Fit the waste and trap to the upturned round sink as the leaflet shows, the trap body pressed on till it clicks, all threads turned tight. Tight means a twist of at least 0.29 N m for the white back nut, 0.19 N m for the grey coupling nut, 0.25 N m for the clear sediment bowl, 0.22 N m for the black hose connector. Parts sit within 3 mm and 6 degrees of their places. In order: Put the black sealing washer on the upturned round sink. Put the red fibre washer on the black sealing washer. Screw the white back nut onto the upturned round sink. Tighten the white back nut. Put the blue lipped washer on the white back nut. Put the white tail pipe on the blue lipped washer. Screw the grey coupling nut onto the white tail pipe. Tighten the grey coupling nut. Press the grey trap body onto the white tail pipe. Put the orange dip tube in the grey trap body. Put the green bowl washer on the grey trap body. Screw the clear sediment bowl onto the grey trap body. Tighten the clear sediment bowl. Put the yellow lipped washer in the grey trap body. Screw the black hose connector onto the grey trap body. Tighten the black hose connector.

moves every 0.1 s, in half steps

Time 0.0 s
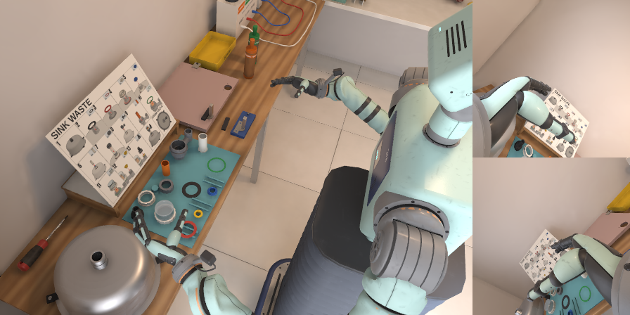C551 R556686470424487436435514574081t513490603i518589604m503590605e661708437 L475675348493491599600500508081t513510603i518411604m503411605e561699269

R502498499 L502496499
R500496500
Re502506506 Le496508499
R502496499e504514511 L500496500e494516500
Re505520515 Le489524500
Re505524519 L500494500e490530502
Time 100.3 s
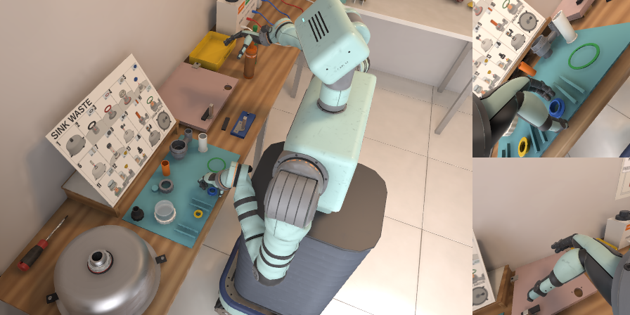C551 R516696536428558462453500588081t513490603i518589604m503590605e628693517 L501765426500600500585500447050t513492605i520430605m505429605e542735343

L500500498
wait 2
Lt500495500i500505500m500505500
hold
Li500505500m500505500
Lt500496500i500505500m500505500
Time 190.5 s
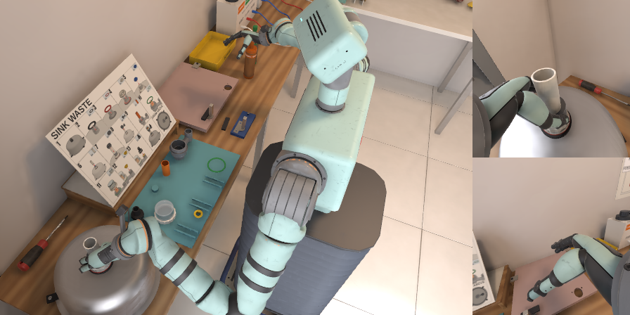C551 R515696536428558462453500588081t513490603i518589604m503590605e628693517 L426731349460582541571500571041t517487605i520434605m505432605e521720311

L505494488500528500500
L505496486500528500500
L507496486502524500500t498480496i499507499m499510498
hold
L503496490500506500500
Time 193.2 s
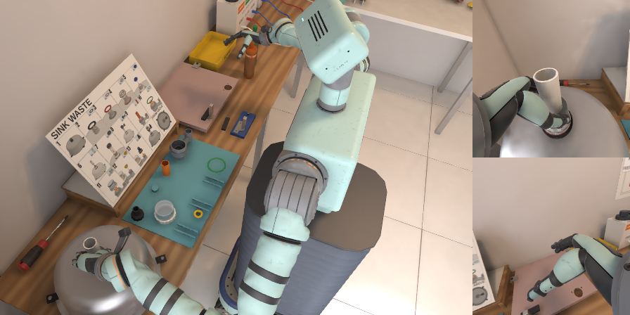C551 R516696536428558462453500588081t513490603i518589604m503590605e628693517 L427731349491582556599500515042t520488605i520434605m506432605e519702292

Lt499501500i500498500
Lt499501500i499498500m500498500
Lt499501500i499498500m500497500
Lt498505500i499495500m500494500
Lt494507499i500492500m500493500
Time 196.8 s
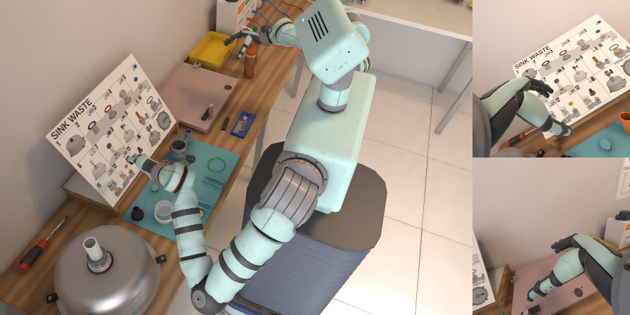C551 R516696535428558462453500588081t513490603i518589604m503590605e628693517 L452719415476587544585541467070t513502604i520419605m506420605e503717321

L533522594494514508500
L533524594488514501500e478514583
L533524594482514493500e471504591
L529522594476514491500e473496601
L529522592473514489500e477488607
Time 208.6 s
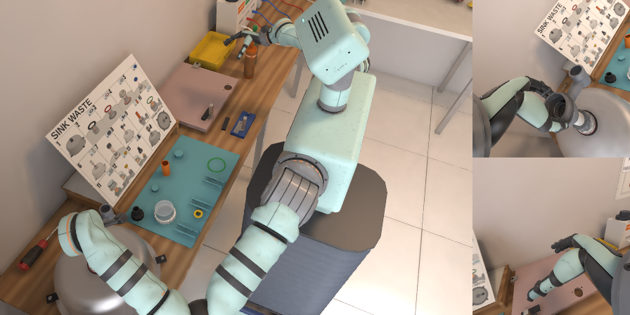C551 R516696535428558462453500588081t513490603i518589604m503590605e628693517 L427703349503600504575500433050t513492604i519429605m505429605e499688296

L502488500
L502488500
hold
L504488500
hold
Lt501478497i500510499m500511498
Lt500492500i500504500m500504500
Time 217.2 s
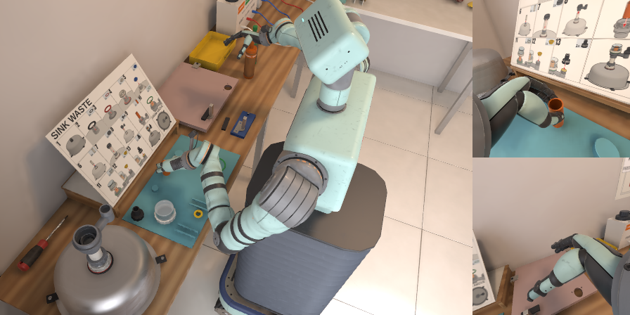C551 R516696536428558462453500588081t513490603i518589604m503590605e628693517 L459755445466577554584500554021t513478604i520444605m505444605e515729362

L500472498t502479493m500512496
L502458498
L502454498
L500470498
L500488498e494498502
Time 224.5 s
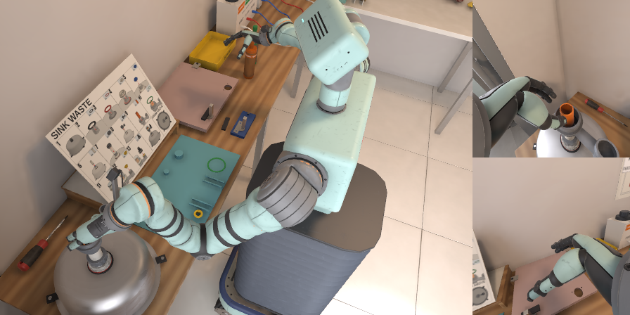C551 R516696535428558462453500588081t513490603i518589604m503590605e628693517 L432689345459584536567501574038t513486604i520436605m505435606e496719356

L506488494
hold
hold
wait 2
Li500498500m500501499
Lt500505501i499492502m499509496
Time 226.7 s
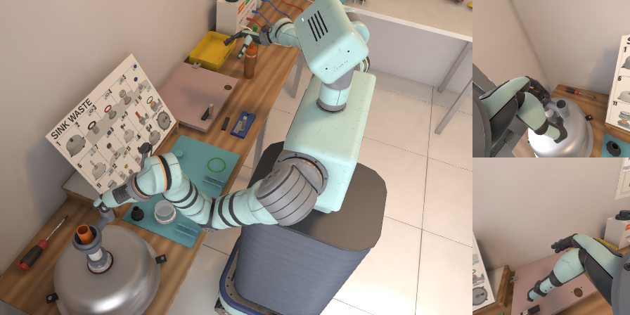C551 R516696536428557462453500588081t513490603i518589604m503590605e628693517 L443692367475590537585502552028t513491592i514436591m505463563e502719374

L528556582492532492500t501489498i501505500e549544448
L532554584492530494500t501489500i500505500e541534448
L538552584492530496500t501492500i500504500e537528452
L544552582492530496500t499501500i500503499m500500499e534522458
L548550579492528498500t500495497i502512495m500500498e523516447
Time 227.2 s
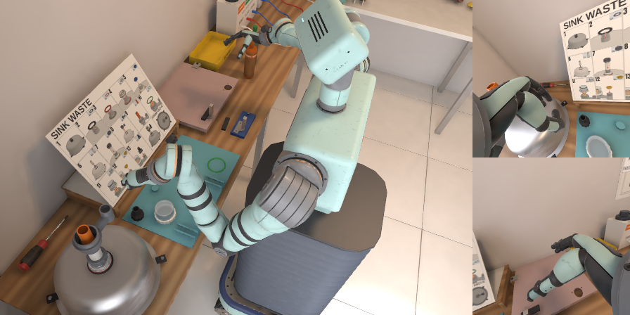C551 R516696536428558462453500588081t513490603i518589604m503590605e628693517 L452707390489594532596502526011t514478591i514445592m505463562e513729361

L554548575494528500500t500501500i500501500m500501500e504508422
L560550571498528504500t501498500m500500501e500502424
L563552567498528504500t501496499i500501500m500500501e505502442
L565552567498528506500t500499500i499498501e504500458
L569550566498528506500i500498501e502498464
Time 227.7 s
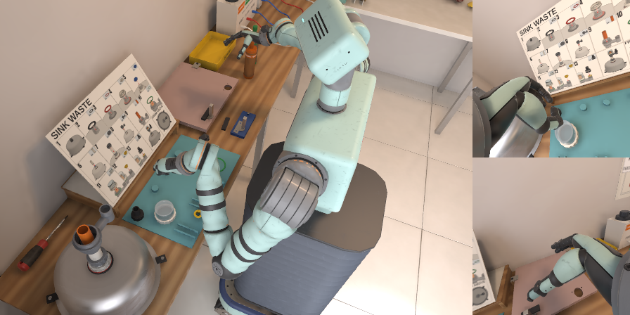C551 R516696536428558462453500588081t513490603i518589604m503590605e628693517 L470722412492596529600508499006t515475590i515448591m505464562e514730345

L571552562500528506500e499496472
L569552560498530506500e497498484
L569552558496530504500e494498498
L571554558494530502500e491498510
L569556558490530501500e493498522
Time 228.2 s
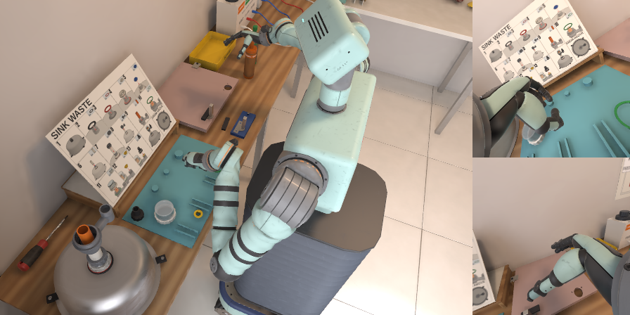C551 R516696536428558462453500588081t513490603i518589604m503590605e628693517 L489737430495597525595512472009t514476590i515445592m505464562e513729343

L567556560486530501500e492498536
L567554562484530499500e494498548
L563554561480530499500e491496558
L557554561478528499500e485490565
L549554555480524499500e487488561
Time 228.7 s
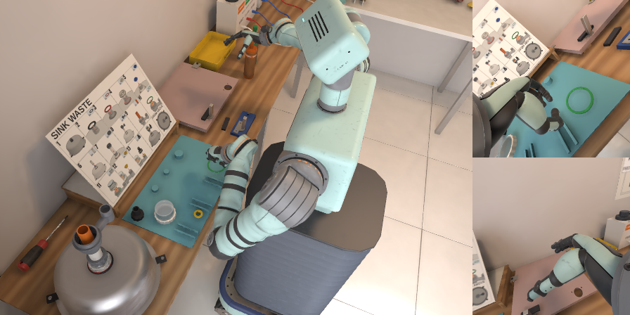C551 R516696536428558462453500588081t513490603i518589604m503590605e628693517 L506753447499600507584505446009t514476590i515445592m505464562e511728358

L538554542482520497500
L523542525488514497500
L510520509
hold
hold
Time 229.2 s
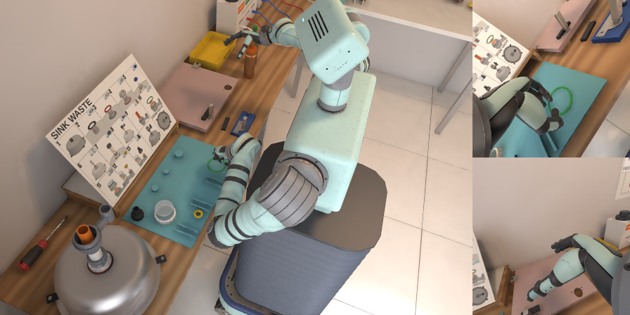C551 R516696536428558462453500588081t513490603i518589604m503590605e628693517 L510760452500600500579500439009t514476590i515445592m505464562e510727365

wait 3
L502498498
hold
L502498498
hold
hold
L502522496
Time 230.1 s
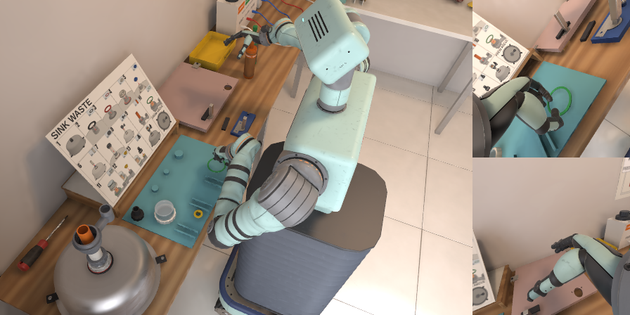C551 R516696536428558462453500588081t513490603i518589604m503590605e628693517 L510761452500600500579500439009t514476590i515445592m505464562e511727365

L504544494
L502538494
L500526496
hold
L500502498
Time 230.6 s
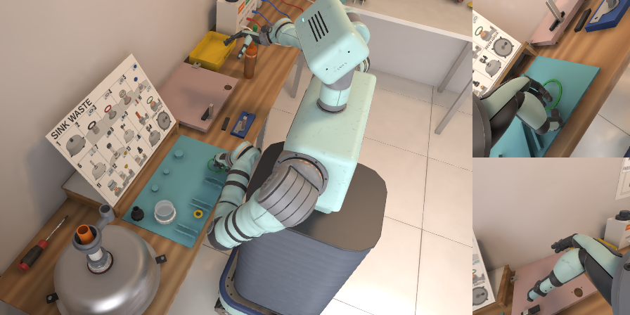C551 R516696536428558462453500588081t513490603i518589604m503590605e628693517 L510769451500600500579500439009t514476590i515445591m505464562e510727364

Le494496502
hold
hold
Lt500498500i500502500
Lt500495500i500504500
hold
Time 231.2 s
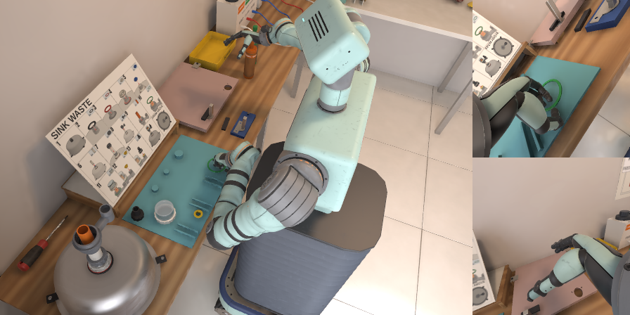C551 R516696536428558462453500588081t513490603i518589604m503590605e628693517 L510770451500600500579500439008t514475590i515446591m505464562e510726364

Li500504501
L502498496i500504501
Li500504501
Lt500504500i500505500
Li501505500
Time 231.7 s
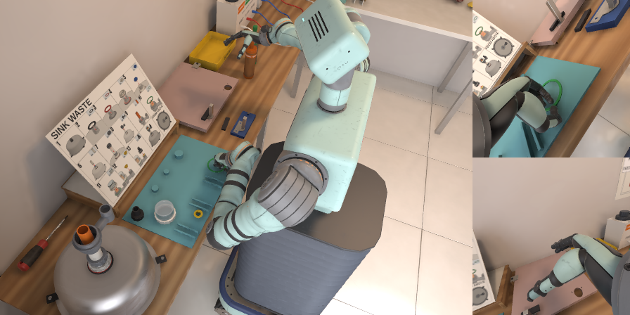C551 R516696536428558462453500588081t513490603i518589604m503590605e628693517 L510769451500600500579500439001t514471590i515451592m505464562e510727364

Li501505500
Li500505500
Lt500498500i500501500
Lt500495499i500502499m500500498
Li501502498m500500497
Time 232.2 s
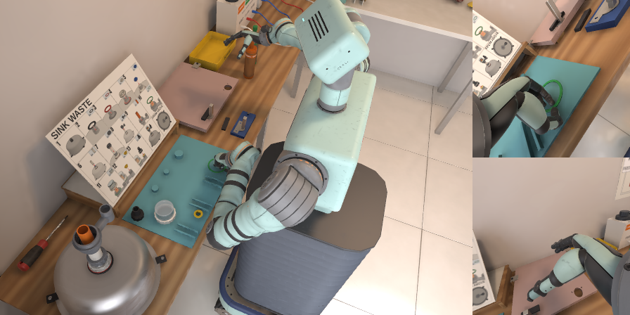C551 R516696536428558462453500588081t513490603i518589604m503590605e628693517 L510770451500600500579500439001t514473590i516456591m505464562e510727364

Lt501496499i501503499
Lt501497499m500500497
Li500503499m500500497
Lt500497499
L502492498m500500497
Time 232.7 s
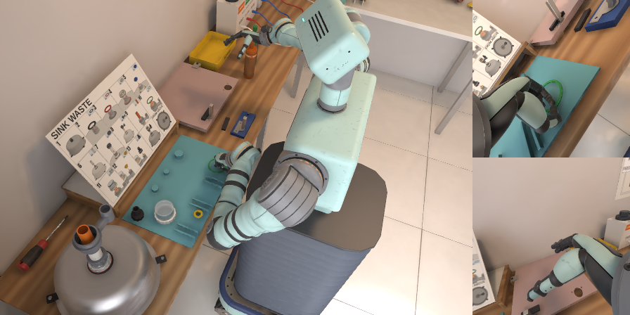C551 R516696536428558462453500588081t513490603i518589604m503590605e628693517 L510770451500600500579500439000t515471590i516457591m505463557e510727364

L502486498
L500482498t501496499i501504498
L500478498m500499498
L502474498
L502476498
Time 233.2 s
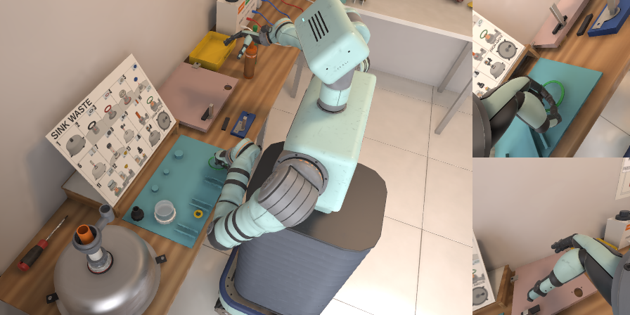C551 R516696536428558462453500588081t513490603i518589604m503590605e628693517 L510765451500600500579500439000t515470590i517457591m505463554e511727364

L500484498
hold
hold
hold
L497494488500510500500
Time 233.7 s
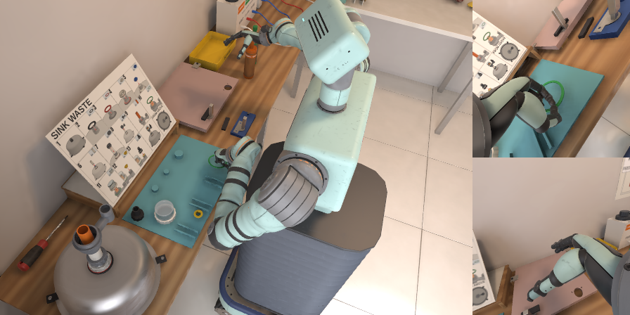C551 R516696536428558462453500588081t513490603i518589604m503590605e628693517 L510763451500600500579500439000t515470590i517457591m505462554e511727364

L493492478500522500500e457484472
L489494471500530500500
L488494467500534500500
L488492465500534500500
L488492467500532500500
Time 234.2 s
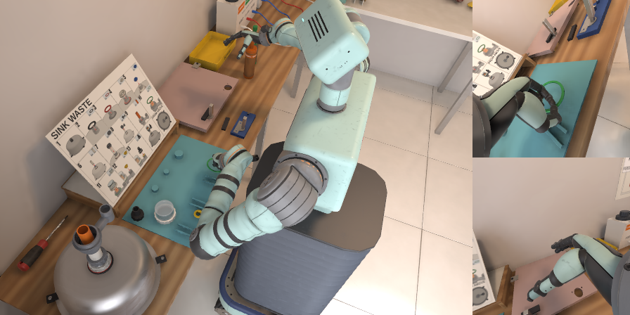C551 R516696536428558462453500588081t513490603i518589604m503590605e628693517 L507762444500600500560500420000t515470590i517458591m505462554e498721354

L488494467500532498500
L488496467500534498500e448454463
L488496465500534500500
L486498467500534500500
L488502467500534498500
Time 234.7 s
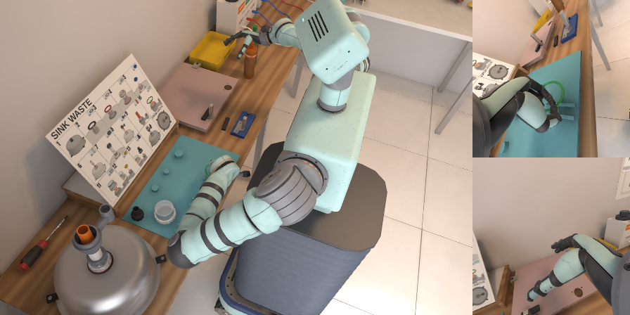C551 R516696536428558462453500588081t513490603i518589604m503590605e628693517 L504761435499600500531500405000t515470590i517458591m505462554e486709343

L488506469500532498500
L491518476500522498500
L495530484500512500500
L496522492500506500500
L500510496
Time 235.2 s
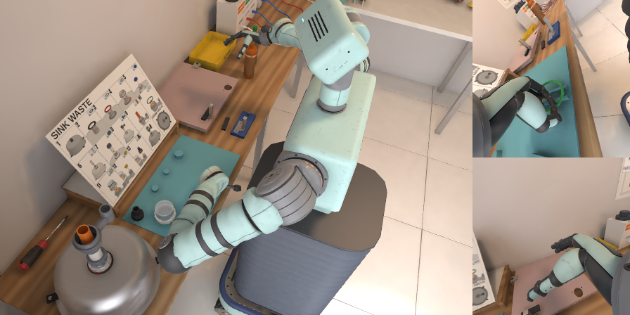C551 R516696536428558462453500588081t513490603i518589604m503590605e628693517 L502766430500600500514500401000t515470590i517458591m505462554e482704339

L502504498
hold
hold
hold
Lt500498499i500502499
Lt500501500i500500501
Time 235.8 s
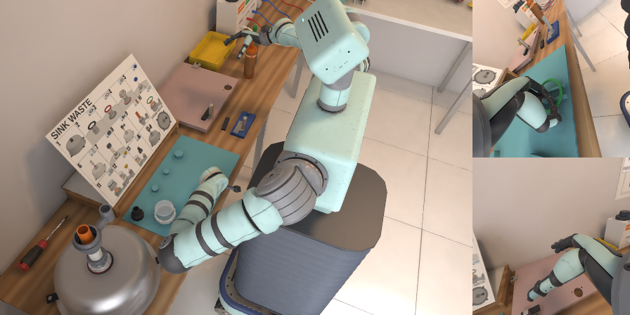C551 R516696536428558462453500588081t513490603i518589604m503590605e628693517 L502768430500600500513500401000t515470590i517458591m505462554e482705339

Li500499500
Lt500502500i500498500
Lt500503500i500496500
Lt500507501i499489500m500501504
Lt500505500m500501506
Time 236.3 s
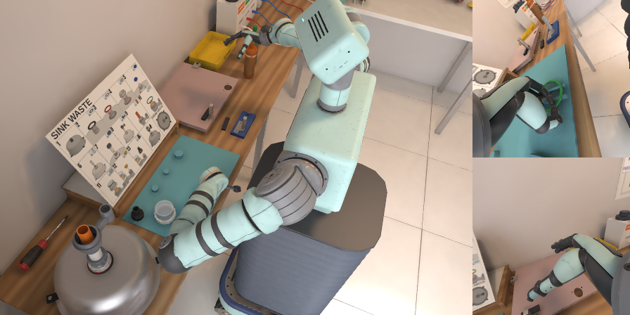C551 R516696536428558462453500588081t513490603i518589604m503590605e628693517 L502768430500600500513500401003t515474591i516454591m505463554e482705339

Lt500502500m500501506
L500498498i499495501m500500505
Lt500499500i499497501
Li498497501
Lm500500501
L500498498
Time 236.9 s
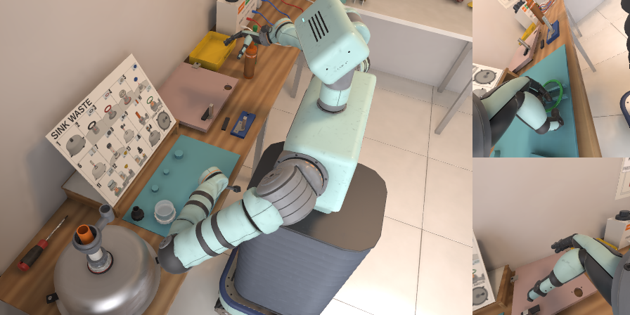C551 R516696536428558462453500588081t513490603i518589604m503590605e628693517 L502768430500600500513500401009t515476591i515445591m505464562e482705339

L500496498
L500490498
L502480498
L502468502i500501500
L500454508i500502500
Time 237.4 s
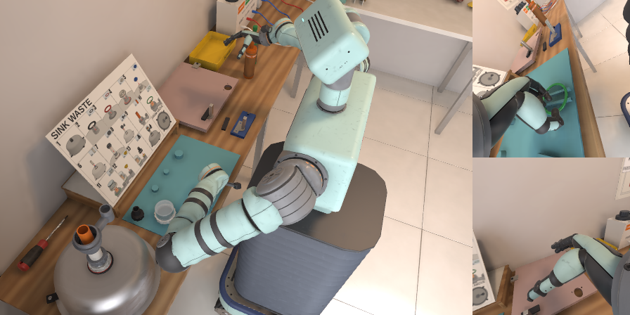C551 R516696536428558462453500588081t513490603i518589604m503590605e628693517 L502762431500600500513500401009t515476591i514444592m505464562e481703339

L499448520
L498450536
L500462534
L501480516
hold
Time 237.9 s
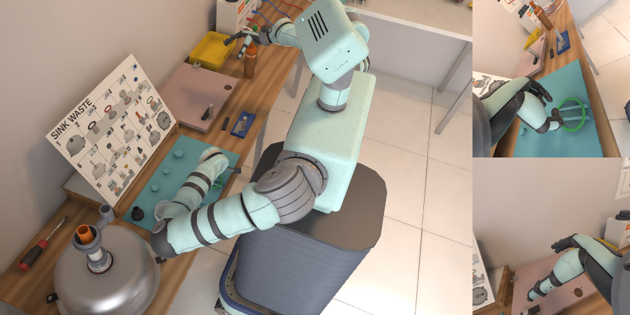C551 R516696536428558462453500588081t513490603i518589604m503590605e628693517 L501753437500600500514500401008t515476591i514446592m505464562e477699346

hold
hold
hold
hold
Lt500502503i500497504m500500503
Lt500511511i498486512m499497518
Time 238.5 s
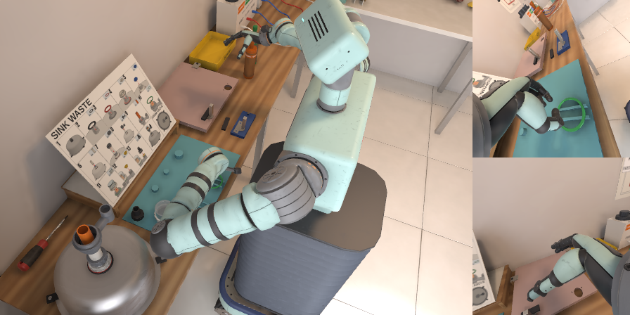C551 R516696536428558462453500588081t513490603i518589604m503590605e628693517 L501753437500600500513500401010t515477592i514444594m505464564e477699346

Lt499524514i502474513m498480536
Lt501529510i505472508m499454539
Lt499524503m501454525
Lt498513499i505490498m502464508
Lt498507498m502482500
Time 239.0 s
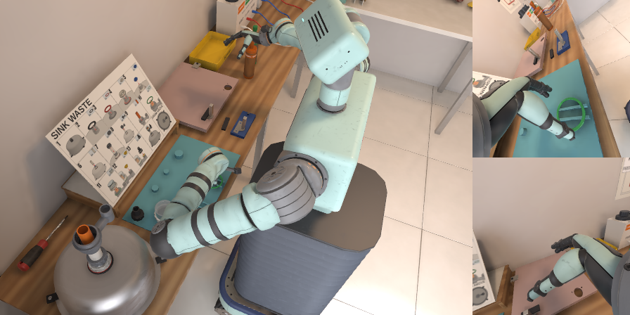C551 R516696536428558462453500588081t513490603i518589604m503590605e628693517 L501753437500600500513500401081t514508604i519413605m505416605e477699345

hold
Lm500497500
hold
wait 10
L500516498t500498501i500499500m500502500e502504504
L500536498
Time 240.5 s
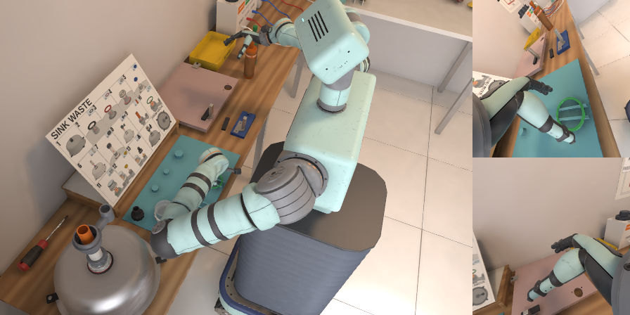C551 R516696536428558462453500588081t513490603i518589604m503590605e628693517 L501754437500600500513500401081t513511603i520414605m505410605e477700346

L502540498m500502500
L502538498
L500530498
L500518498
L502508498
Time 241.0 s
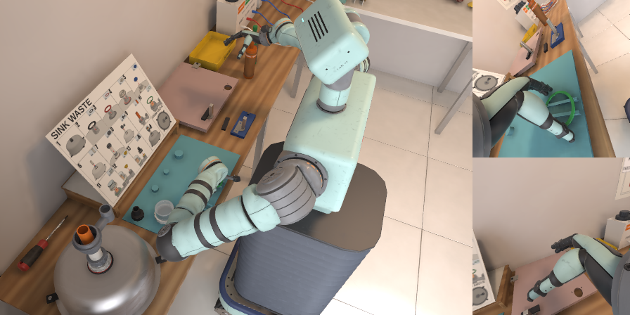C551 R516696536428558462453500588081t513490603i518589604m503590605e628693517 L501765437500600500513500401081t513509604i520413605m505412605e481704346

hold
hold
L500496496
Lt500495501i500502500m500503500
Lt500493501i500504500m500505500
